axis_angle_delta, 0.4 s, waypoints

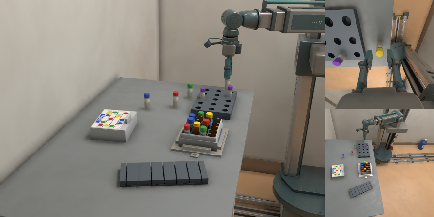R 263 -480 77, 0 0 -100, -100 3 0, 36. Base. Camera 1861 -372 635, -88 -22 -41, -24 97 0

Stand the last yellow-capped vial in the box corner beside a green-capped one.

position: 0.0 0.0 -0.4; rotation: -0.36 0.11 0.93 0.7; gripper: 1.4
base: 0.0 -0.1 0.0
